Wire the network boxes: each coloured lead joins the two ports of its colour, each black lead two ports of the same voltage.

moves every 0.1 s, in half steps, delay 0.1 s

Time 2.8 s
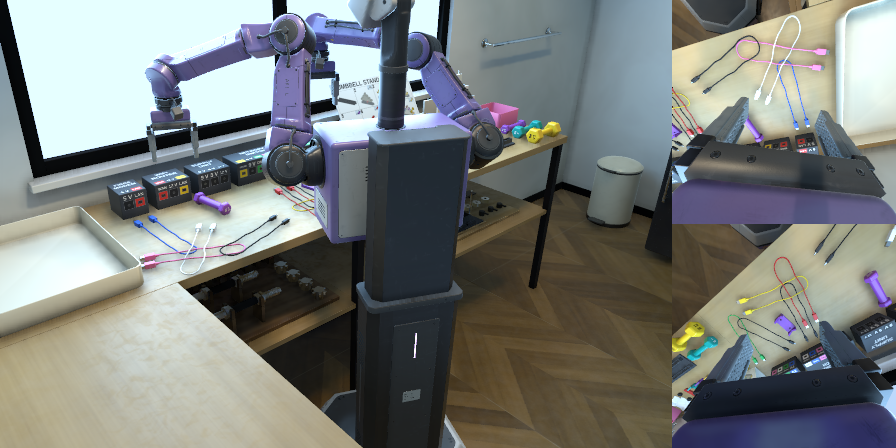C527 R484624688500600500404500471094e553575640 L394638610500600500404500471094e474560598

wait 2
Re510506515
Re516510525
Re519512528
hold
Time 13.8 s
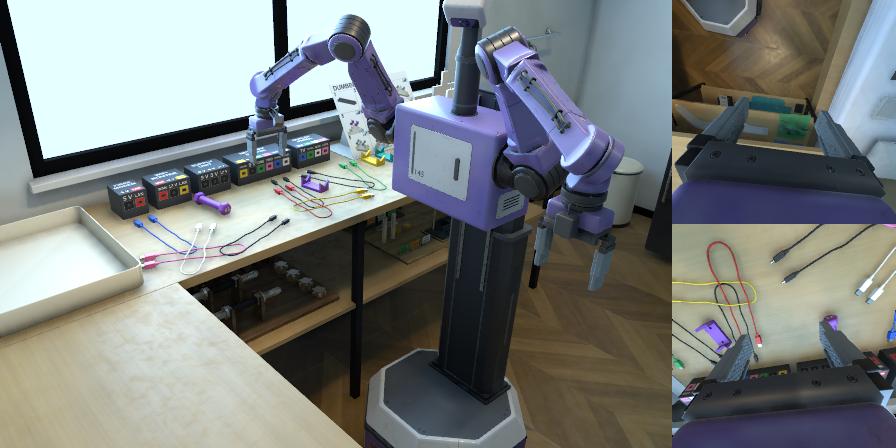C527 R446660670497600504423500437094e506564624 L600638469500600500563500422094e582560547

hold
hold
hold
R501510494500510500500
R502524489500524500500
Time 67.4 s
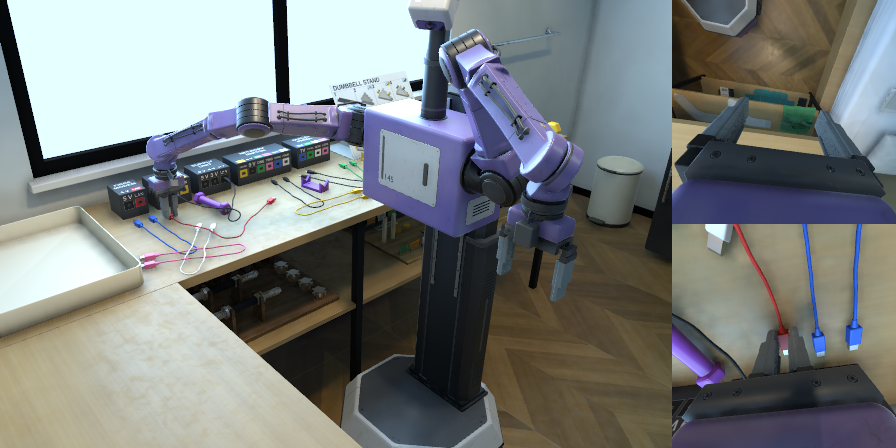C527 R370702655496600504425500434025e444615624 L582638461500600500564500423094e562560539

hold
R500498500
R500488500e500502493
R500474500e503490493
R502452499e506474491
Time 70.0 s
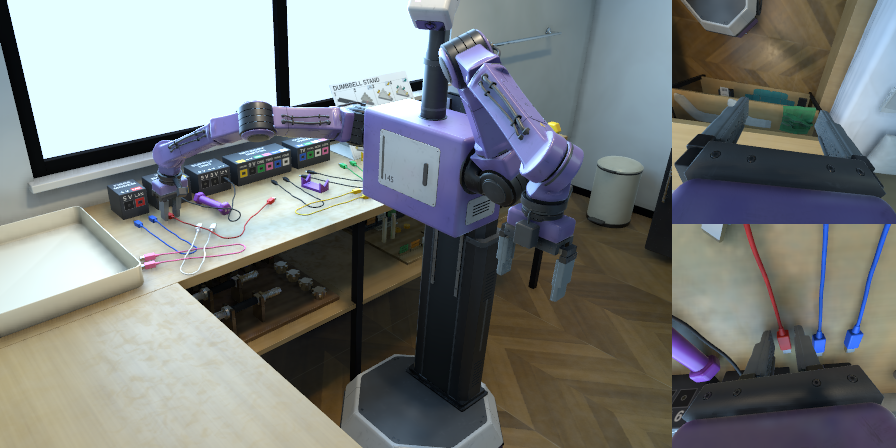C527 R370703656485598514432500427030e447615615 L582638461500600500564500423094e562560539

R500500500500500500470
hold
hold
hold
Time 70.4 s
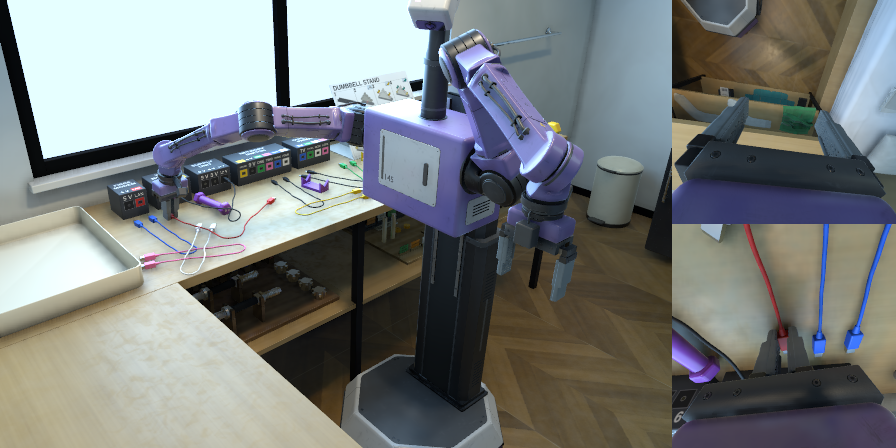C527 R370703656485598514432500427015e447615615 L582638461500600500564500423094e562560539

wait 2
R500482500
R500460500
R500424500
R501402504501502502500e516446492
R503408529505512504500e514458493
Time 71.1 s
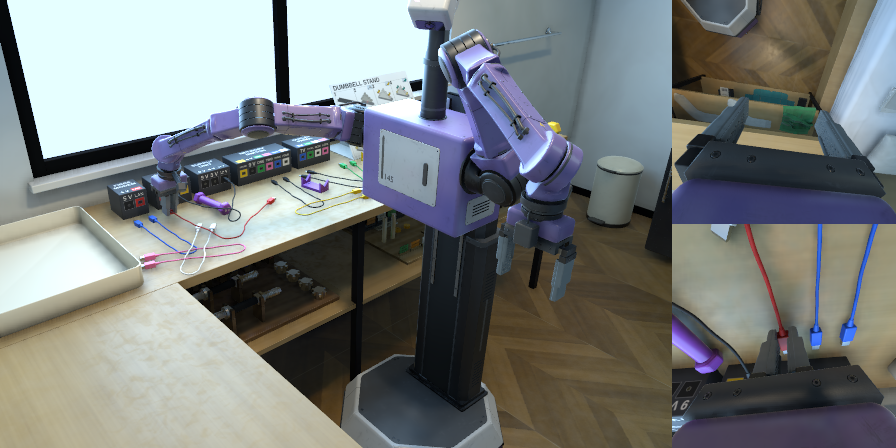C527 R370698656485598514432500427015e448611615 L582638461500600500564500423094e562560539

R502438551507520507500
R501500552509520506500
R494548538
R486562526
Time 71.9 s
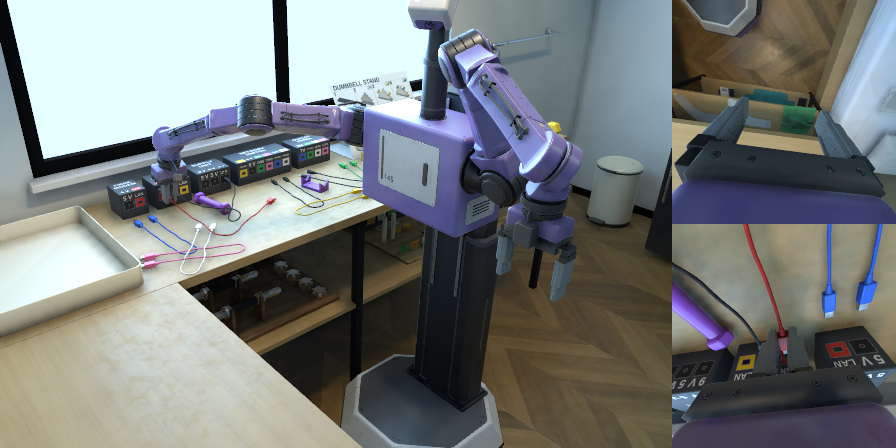C527 R367694666483597520425501434015e447612619 L582638461500600500564500423094e562560539

hold
hold
R494500506499500503500
R489500512
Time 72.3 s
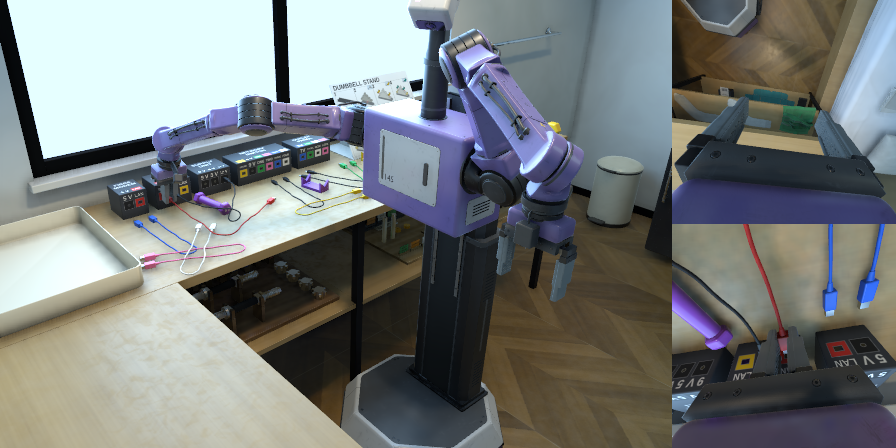C527 R367694667483596520425500434015e446612619 L582638461500600500564500423094e562560539

R484500520502500503500
R479500523
R479500526504500502500
R477500527502500503500
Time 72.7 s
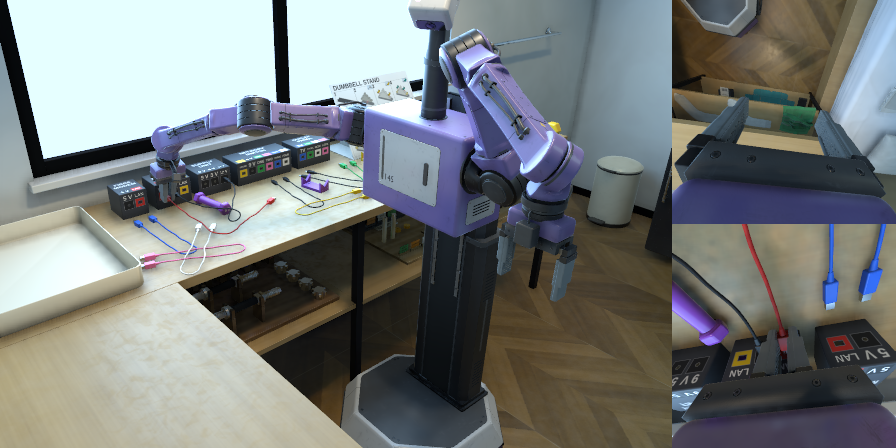C527 R365694669482596521425500434015e445613622 L582638461500600500564500423094e562560539

R479500523503500505500
hold
R489500509503500505500
R494500506502500503500e502502489
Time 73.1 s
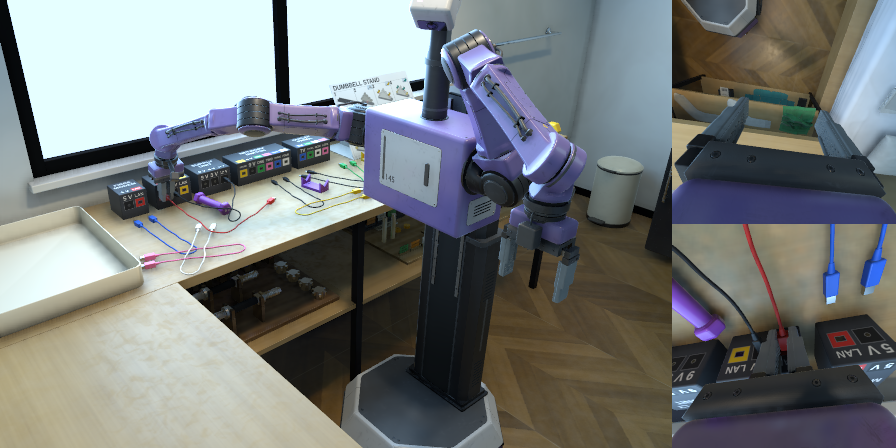C527 R364694671482596520425500434015e444615625 L583638460500600500564500423094e563560539

R498500501
R502500499501500502500 L497498502
R502500496
L501500502
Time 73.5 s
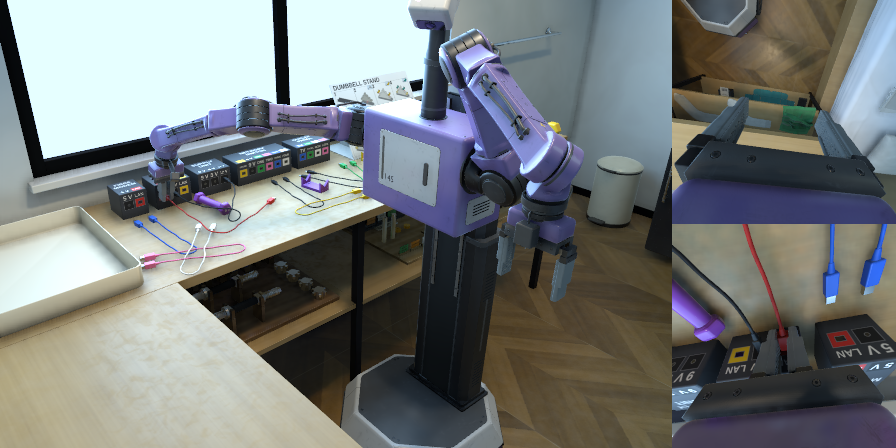C527 R364694671482596520425500434015e445614623 L582638461500600500564500423094e562560539

hold
R503500498
hold
R502500496499500498510 L502500499
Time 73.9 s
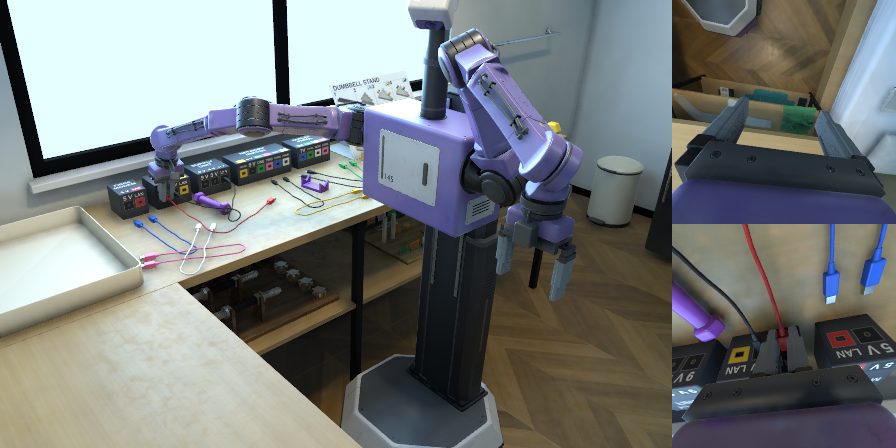C527 R364694671481596521425499434015e445614623 L582638461500600500564500423094e562560539

hold
R502500499
hold
R501498502
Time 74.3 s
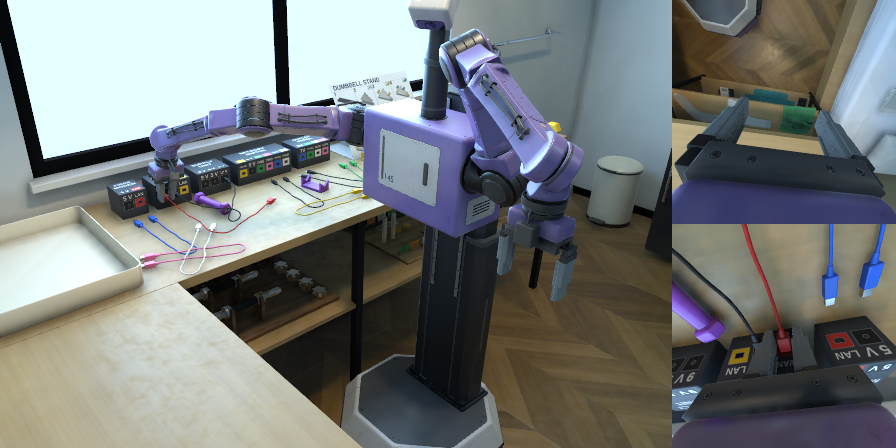C527 R364694670482596520425500434025e445614623 L582638461500600500564500423094e562560539

R505486497
R512468492500502500500
R530450487500506500500
R550440489499512498500
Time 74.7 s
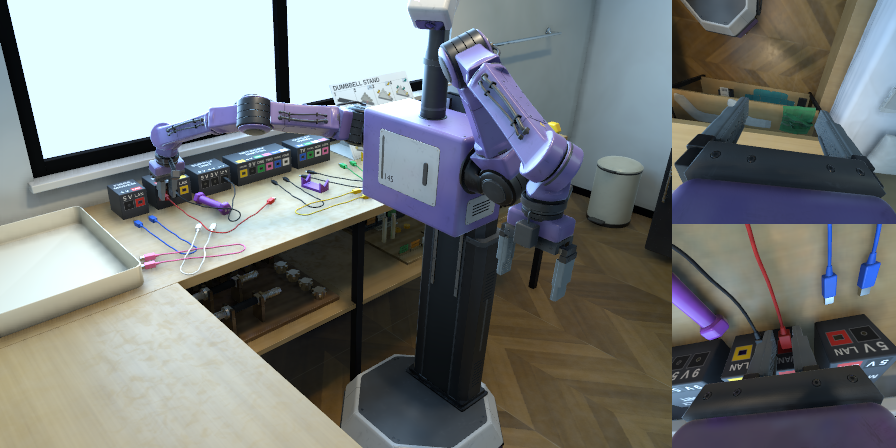C527 R365691669482596520424500435025e445612622 L582638461500600500564500423094e562560539

R583452503496522498500e531444453
R607472518494532494500 L500500500
R624490529491540494500
R628498531491542494500
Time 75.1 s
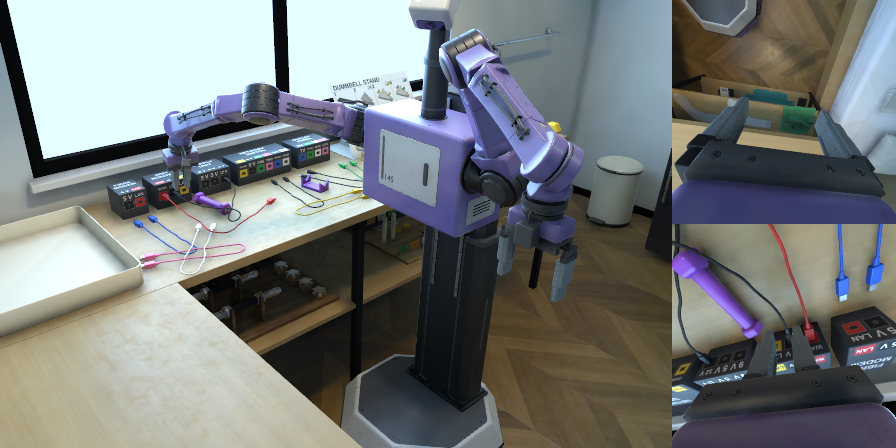C527 R380684670486597520416499446025e451603615 L582638461500600500564500423094e562560539

R628498531491542494500e529460479
R630498530491542494500e527464482
R630498530492542496500e525466486
R630498530491542497500e523464495
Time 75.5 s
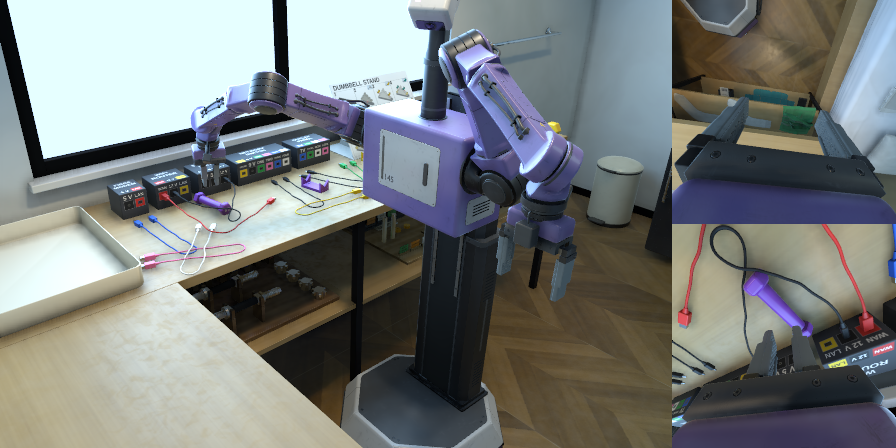C527 R402683676493598517405499469025e456595611 L582638461500600500564500423094e562560539

R628498531491542497500e520466501
R627498529489542498500e517468508
R627498529491542497500e515468512
R627498529489542498500e511470517
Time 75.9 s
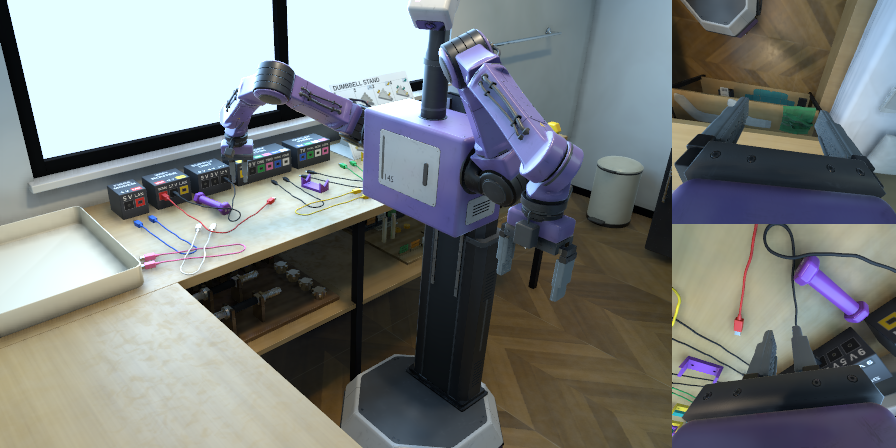C527 R424683682498599512400499493025e460588610 L582638461500600500564500423094e562560539

R624496529490540499500e510472522
R619498528490538499500e505474526
R595498521493530500500
R566498514494522499500
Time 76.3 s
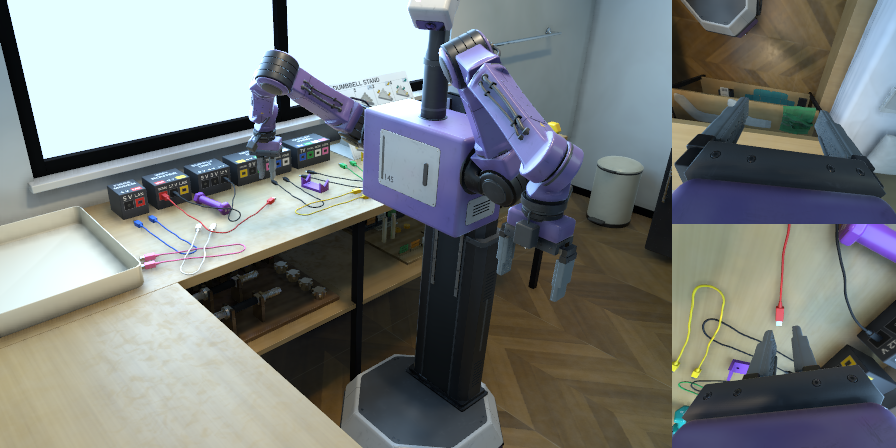C527 R445682687500600506402499517025e462583614 L582638461500600500564500423094e562560539

R536500507
R514500503499506498500
hold
R500500500
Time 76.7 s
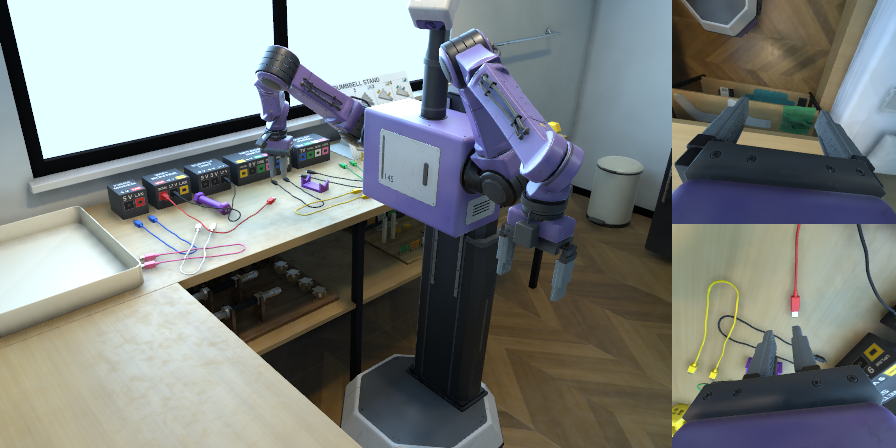C527 R451682689501600505403500525025e462581617 L582638461500600500564500423094e562560539

hold
B501500500
B509500504
B524500512
B540501520
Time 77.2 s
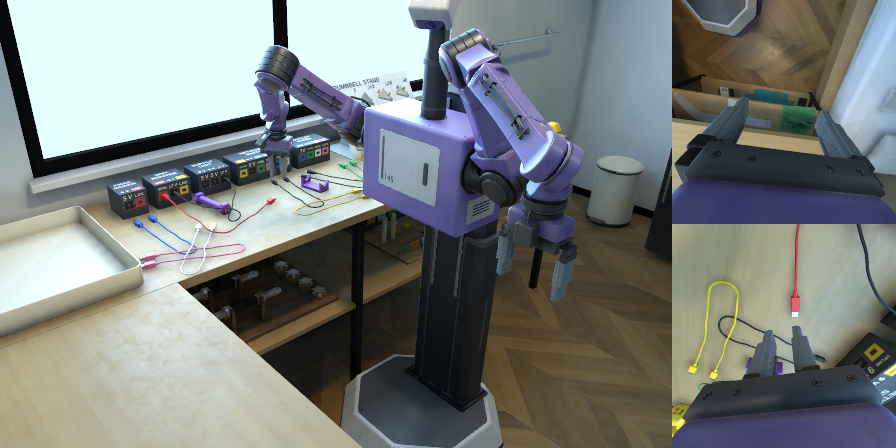C527 R451682688501600504403500525025e461581616 L582638461500600500564500423094e562560538

B551501525
B554501525
R498500497 L501502497 B549501522
B536501518
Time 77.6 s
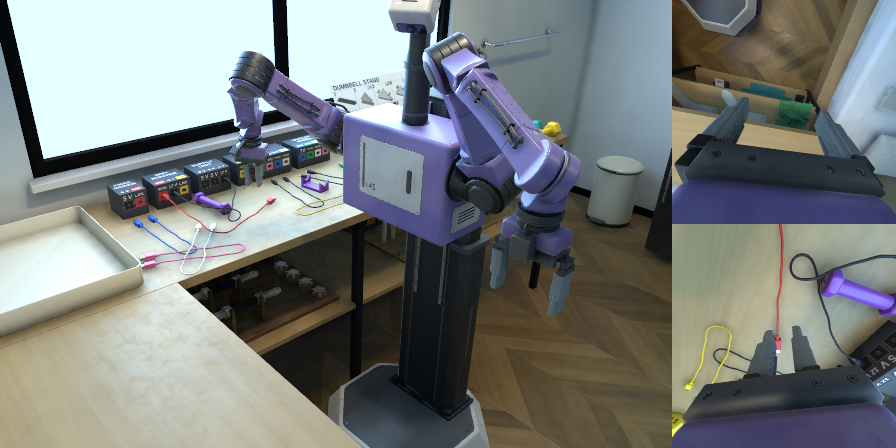C527 R431682667501600505402500518025e447581597 L576638448500600500569500428094e552560526

R506498506 L507496507 B519500509
B505500495
B499500477
R504500507 L501496504 B499500458
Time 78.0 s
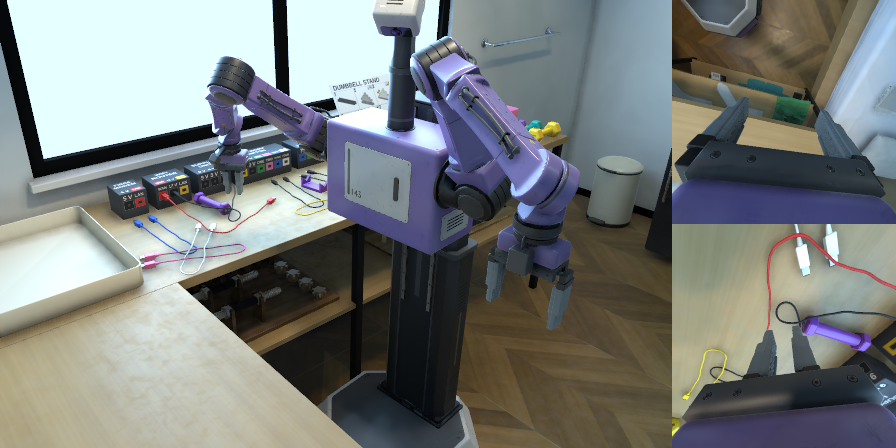C527 R422682656501600505401500515025e440581586 L574638442500600500571500430094e547560519

B500500443
B500500437
R498500501 B500500439
L501500502 B500500450
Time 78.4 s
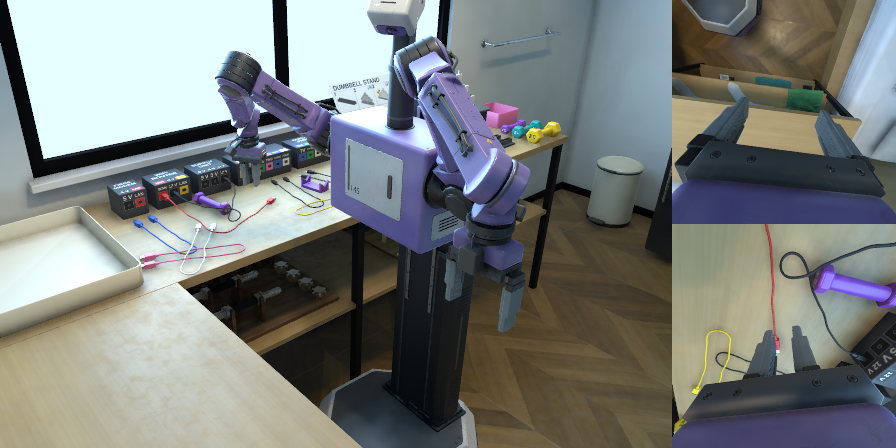C527 R434682674502600505404500530025e441581602 L553638440500600500560500420094e537560519

B500500466
R499500498 L502500499
R497500495 L503502498
hold
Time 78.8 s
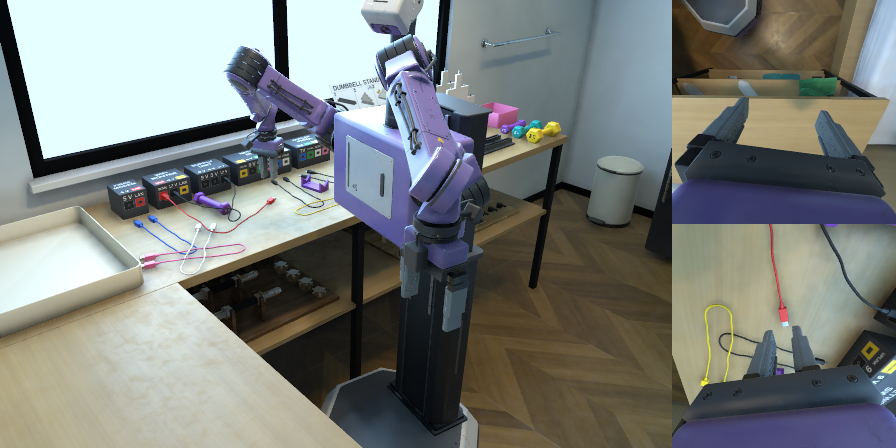C527 R444682686502600504408500540025e443581614 L537638441500600500551500414094e530560521

hold
hold
L500498500
hold
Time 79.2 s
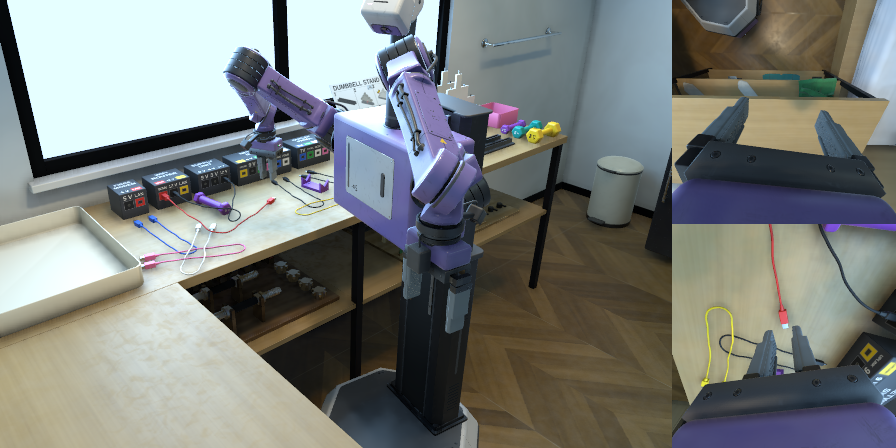C527 R443682685502600504408500539025e443581613 L538638440500600500552500414094e531560521

hold
hold
hold
R500502500500500500505
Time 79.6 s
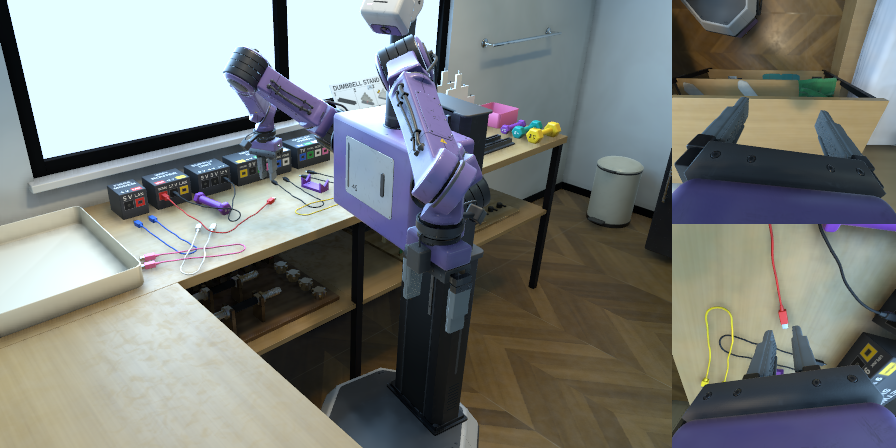C527 R443682685502600504408500539025e443581613 L538638440500600500552500414094e531560520

R500516500
R500532500
R502552499
R501564502500502500500
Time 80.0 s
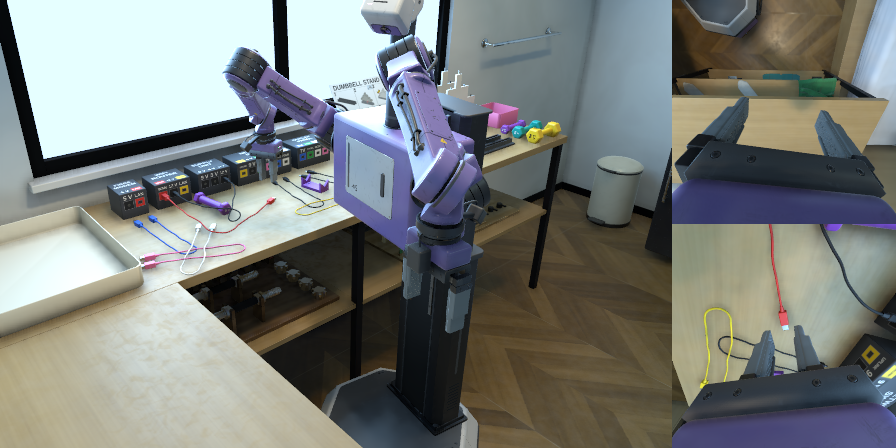C527 R443685685502600504408500539030e442582614 L538638440500600500552500414094e531560520

R503570501e473528532
R500570500e473532532
R502562499
R502550499
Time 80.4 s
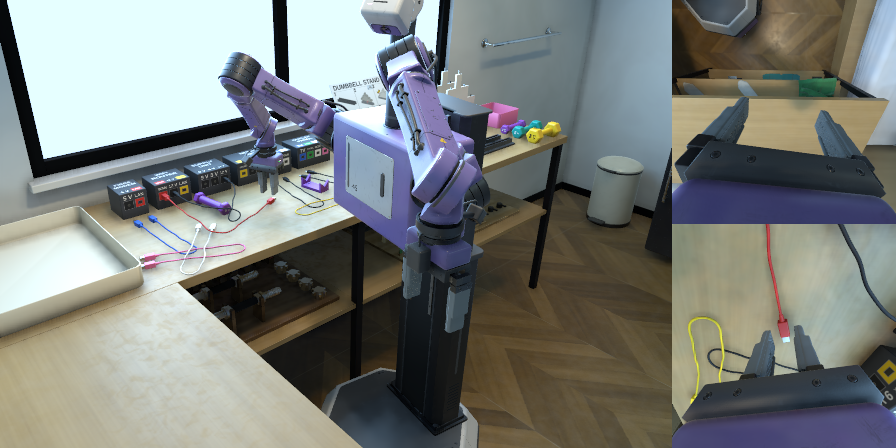C527 R444696685502600504408501540030e438586620 L538638440500600500552500414094e531560520

R502530499
hold
R500502500
R500500500
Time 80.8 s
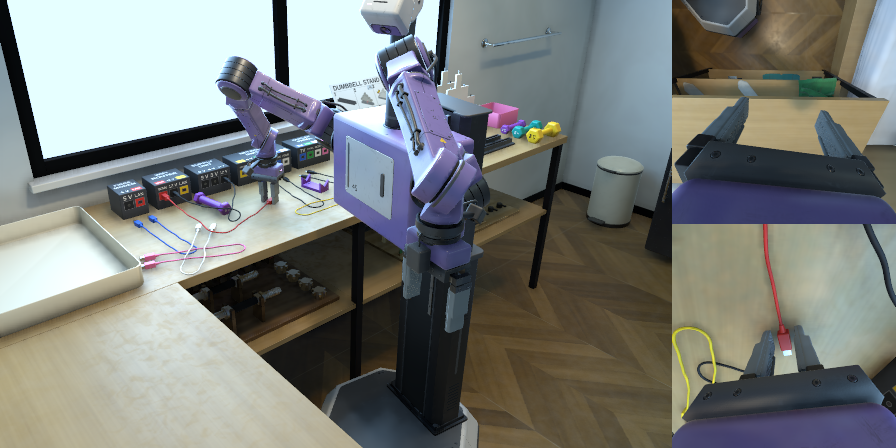C527 R444703685502600504408500540030e436589623 L538638440500600500552500414094e531560520

R500500500500502500470
hold
hold
hold
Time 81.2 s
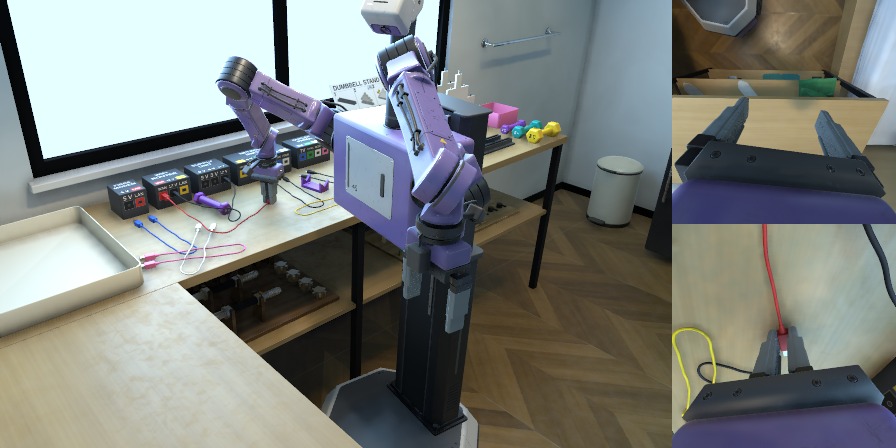C527 R444703685502600504409500541015e436589624 L538638440500600500552500414094e531560520

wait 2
R500484500
R500462500
R500428500e523470459
R500398500e535462444
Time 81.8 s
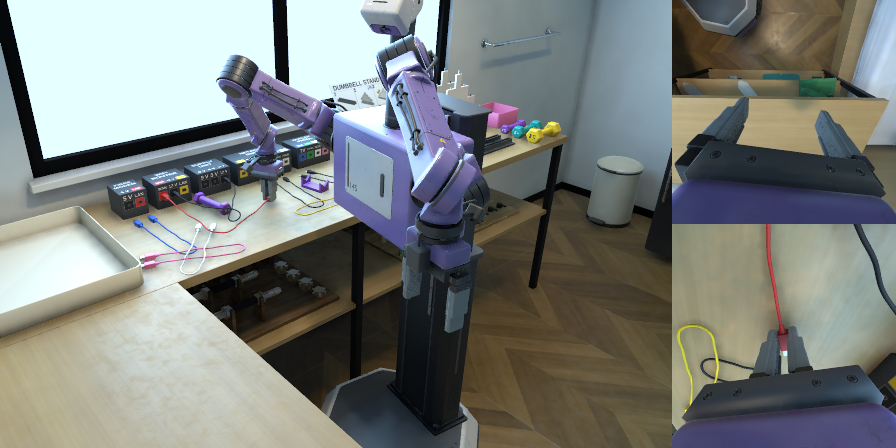C527 R444699685502600504409500541015e437588622 L538638440500600500552500414094e531560521

R500378500e544458435
R502370499500500500500e549458437
R502368499e550462441
R500368500e550466448
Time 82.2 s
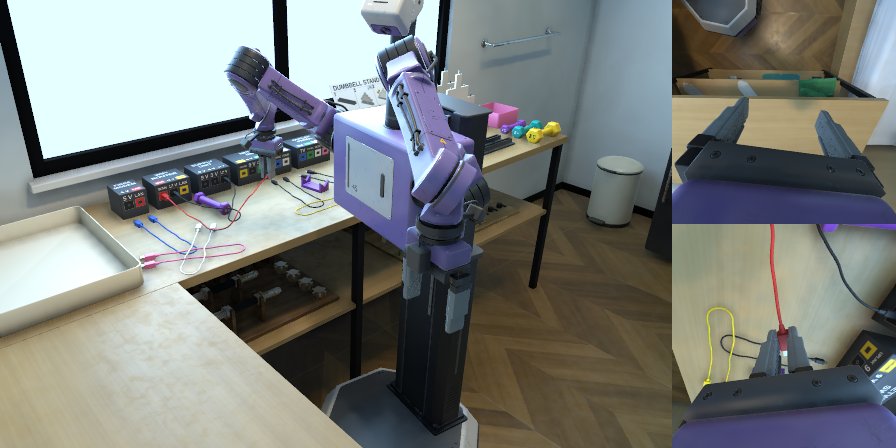C527 R444678685502600505409499540015e444581612 L538638440500600500552500414094e531560521

R500368500e548468457
R497368499499498498500e548472464
R485372495499490498500e547474469
R466380489499482498500e545476473
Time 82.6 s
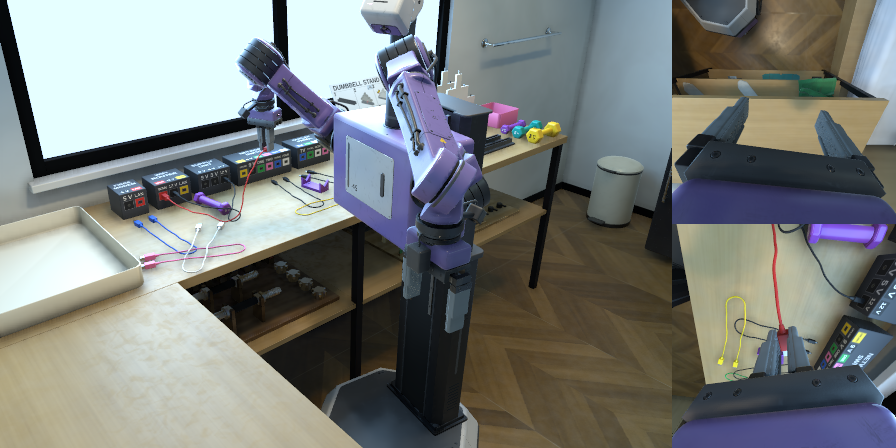C527 R443655685501600505408499540015e453575604 L538638440500600500552500414094e531560521

R437402477500466500500e536482479
R409432467500452500500
R389470458500442500500
R379498455500438500500e494504499
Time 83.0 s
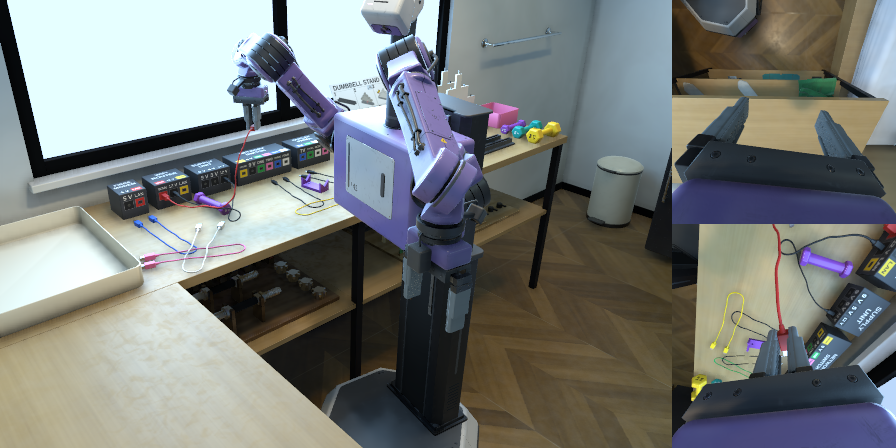C527 R432639680501600505402500519015e460572600 L538638440500600500552500414094e531560521

R377514454500436500500e483510504
R374522454498434501500e477514508
R376524452498434501500e473516513
R376526452498436501500e468518516
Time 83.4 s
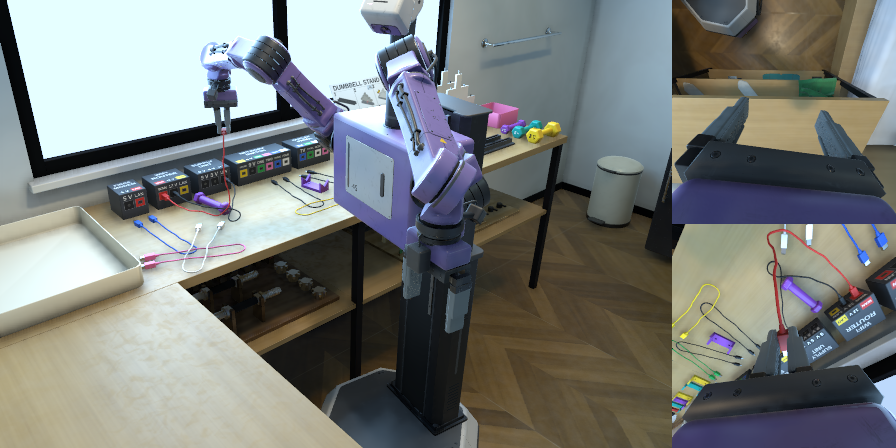C527 R411641672500600505402501481015e458573600 L538638440500600500552500414094e531560520

R378530453499440503500e463522520
R379538455498444501500e458528523
R382548455498452501500e453536523
R386558458498462501500e449544524
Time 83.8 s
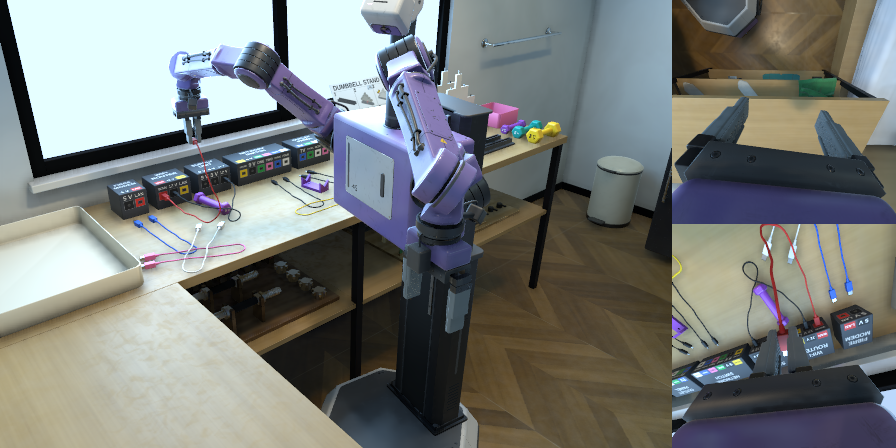C527 R390646663498600504415501447015e452577603 L538638440500600500552500414094e531560520

R392570459499474503500e448552522
R398578462499484503500e446560523
R404586463499492503500e446568523
R409592467499496503500e448572527
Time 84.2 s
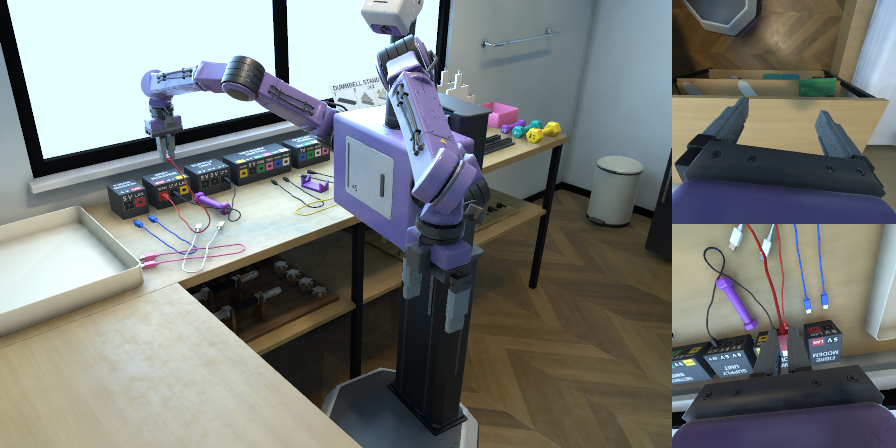C527 R372658656498600504424501435015e442585607 L538638440500600500552500414094e531560520

R420598473e451578527
R435600481e457578526
R454598492
R470594498
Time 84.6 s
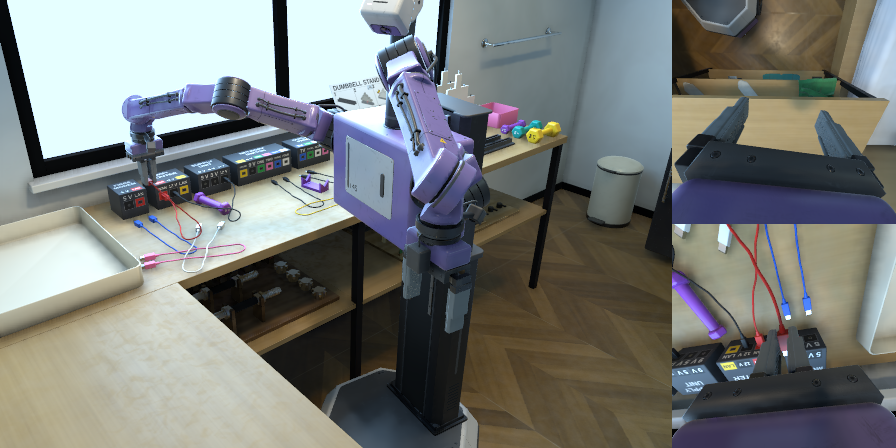C527 R358675651498600504425501434015e433598611 L538638440500600500552500414094e531560520

R484580505
R492562505
R496534505
R499516503
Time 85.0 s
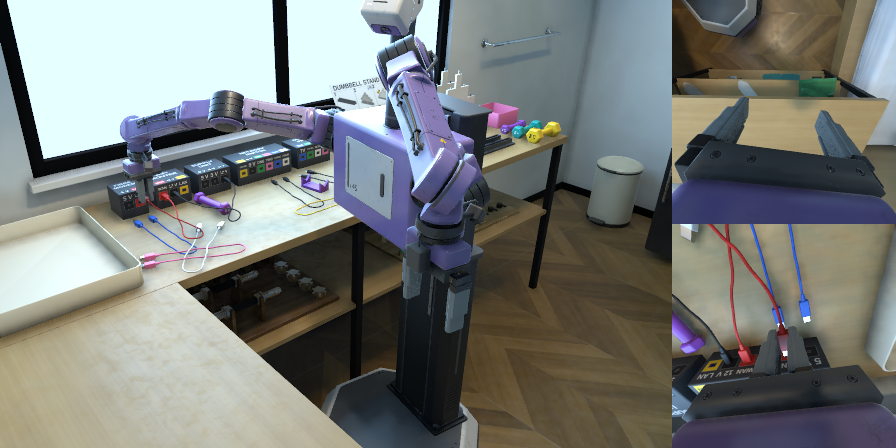C527 R355688651497600504425500434015e430608615 L538638440500600500552500414094e531560520

hold
hold
hold
R496510505
R492520510
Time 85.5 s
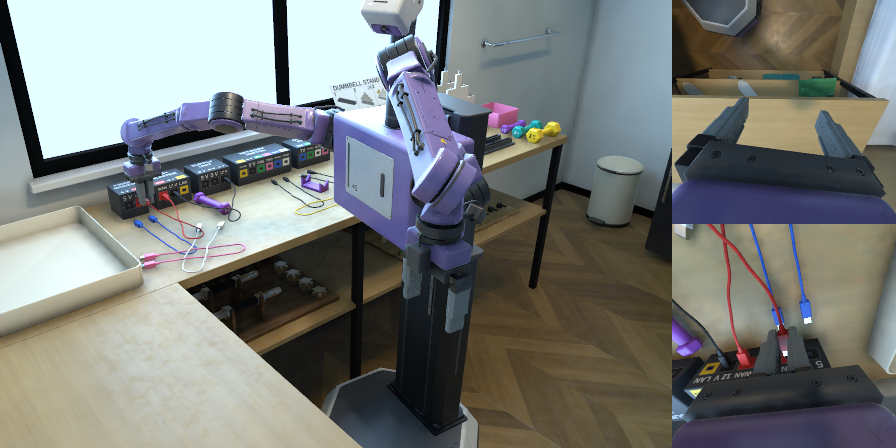C527 R355689651497600504425500434015e429609615 L538638440500600500552500414094e531560520

R488526515
R486524519
R484514520
R484506520
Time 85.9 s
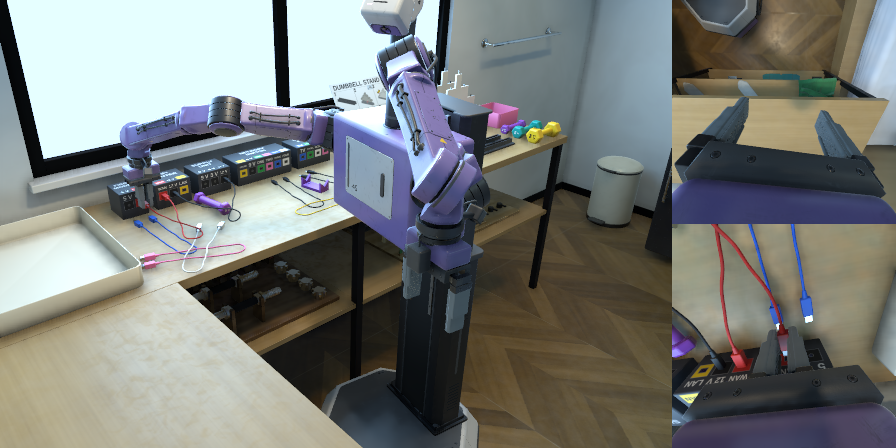C527 R353693654497600504425500434015e428612618 L538638440500600500552500414094e531560520

R483500521501500502500
R480500525504500502500
R480500525
R480500525505502504500
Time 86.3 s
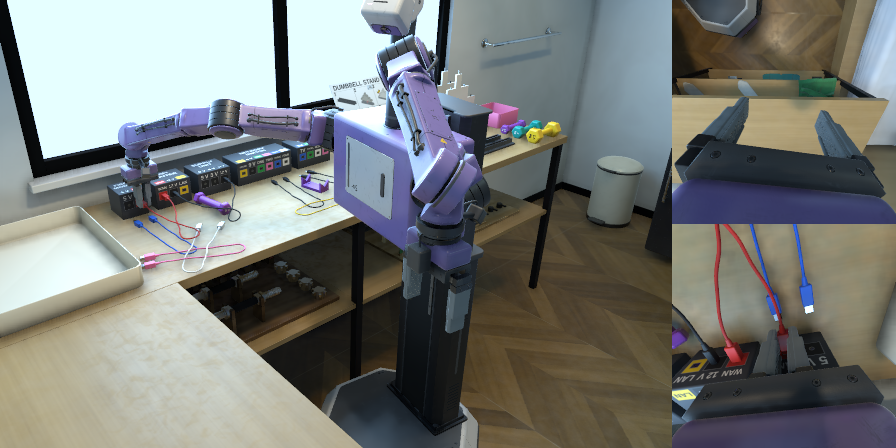C527 R350694657497600504425500434015e427616623 L538638440500600500552500414094e531560520

R483500521
R487500516503500505500
R489500512502500503500
R494500506
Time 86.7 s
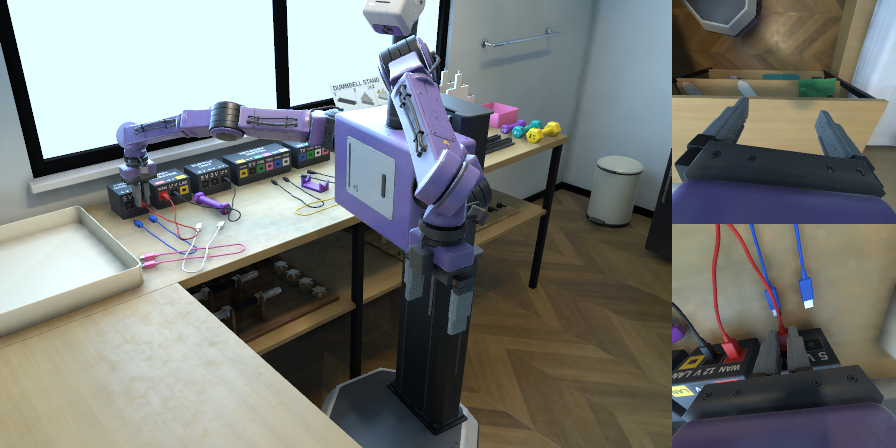C527 R349694658497600504425501434015e426618627 L539638439500600500552500415094e531560520

R499500503501500502500
R502500499 L495498503
R503500498 L498498501
R503500498500500500500
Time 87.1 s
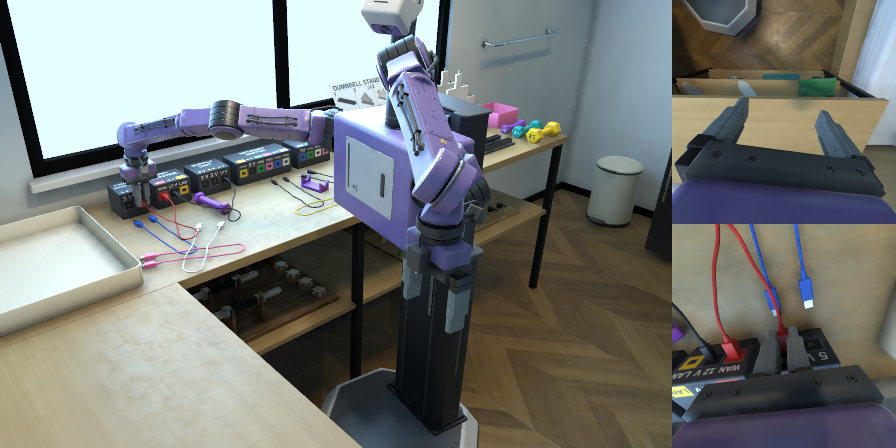C527 R349694658497600504425500434015e426617625 L538638440500600500552500414094e531560520

L503500501
hold
R503500498 L503500501
R503500498499500498510
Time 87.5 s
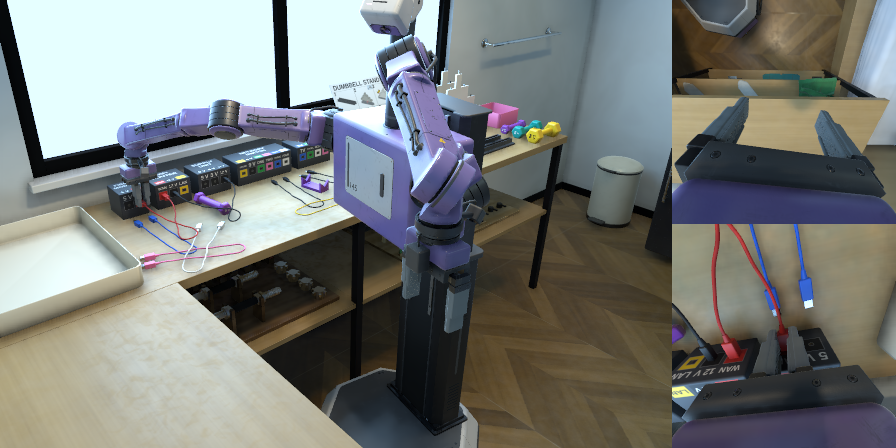C527 R349694658496600504425500434015e426616625 L538638440500600500552500414094e531560520

hold
hold
hold
R501496502500502500500e500504493
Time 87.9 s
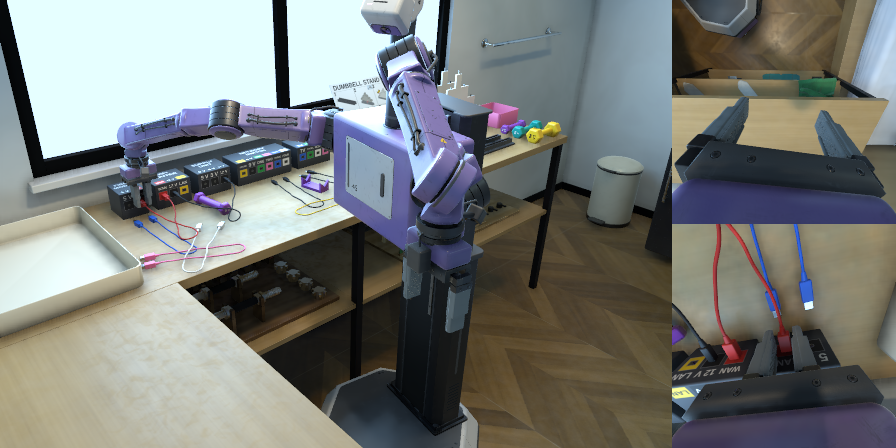C527 R350694657497600504425500434025e426616625 L538638440500600500552500414094e531560520

R503484498
R512470492500502500505
R532454491500502500500
R557446499500506500500
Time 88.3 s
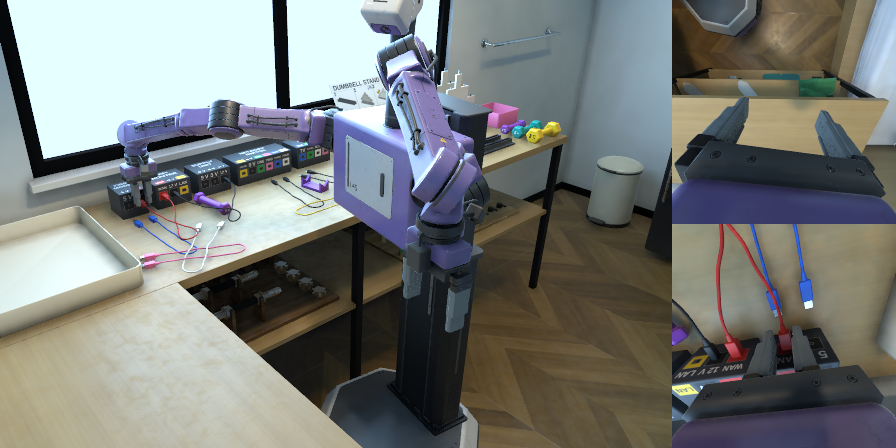C527 R350692657497600504424500435029e427615623 L538638440500600500552500414094e531560520

R586460515500516500500
R607482532500526500500 L500500500
R621496543502536499500e530446451
R624498548502542499500e529456460
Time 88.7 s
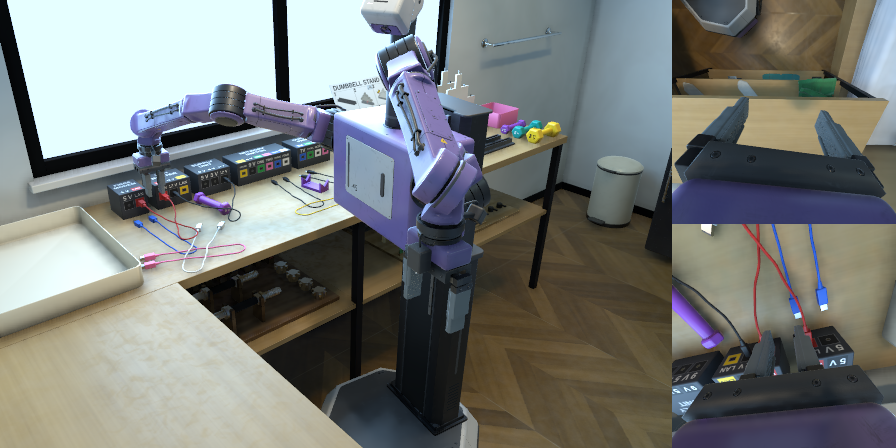C527 R363685659496600504419499441030e431602614 L538638440500600500552500414094e531560520

R626494546501546497500e526462466
R626492546499550498500e523464477
R626492546499550498500e522466483
R626492546499550498500e519470490
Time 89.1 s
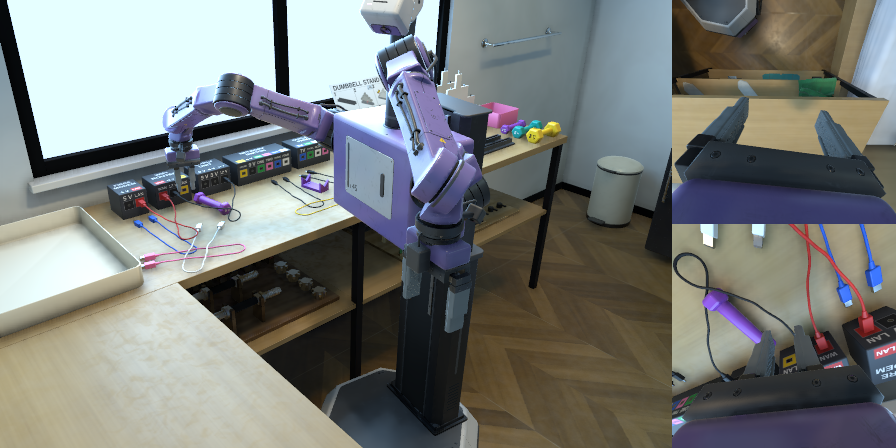C527 R384684668498600505407500464030e436595607 L538638440500600500552500414094e531560521

R624492548502550499500e518472495
R625492545501550497500e514474500
R626494546501550497500e512478507
R626492546499550498500e507480514
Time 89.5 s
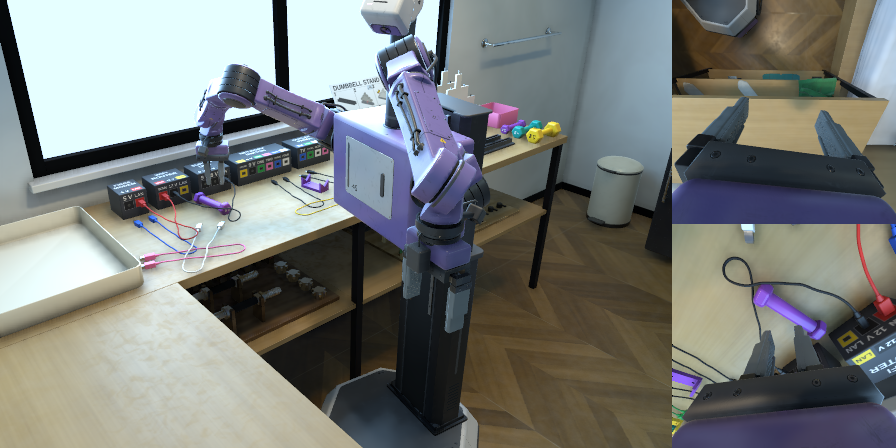C527 R406682676499600505400499494030e440589606 L538638440500600500552500414094e531560520

R626494546500548500500e503484519
R625494545500548500500e502484525
R627496541502544499500e500486529
R628498538501538497500e497490535
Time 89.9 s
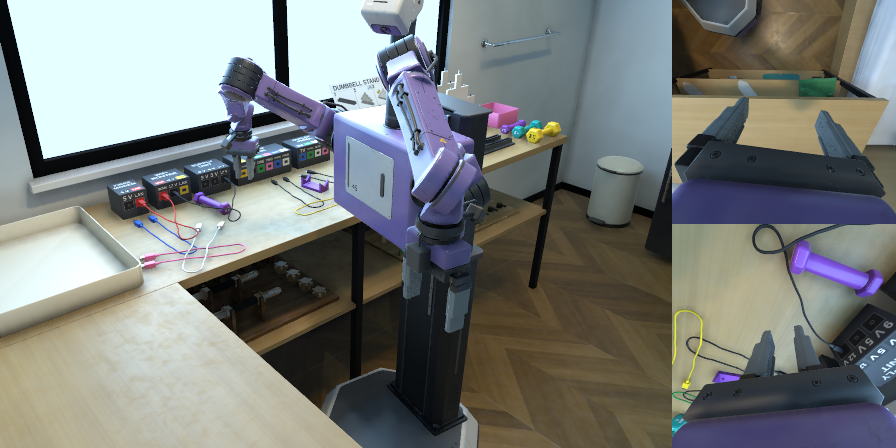C527 R428681685500600505403499523030e441586610 L538638440500600500552500414094e531560520

R627500534501532497500e494492542
R628504531499528498500e492494553
R628506528500524500500e492496560
R630508527502522499500
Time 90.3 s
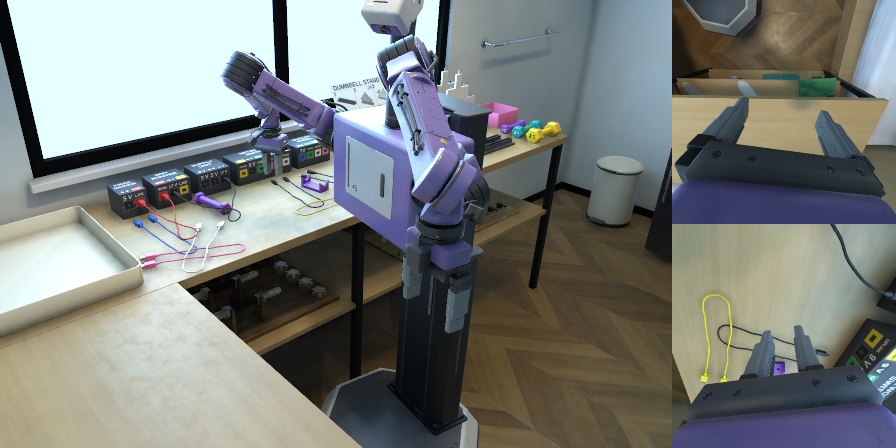C527 R450681691502600504410500543030e440584617 L538638440500600500552500414094e531560520

R629508525502518499500
R631508524501518497500e496504589
R631508524499518498500e498510599
R631510524499518498500e503516606
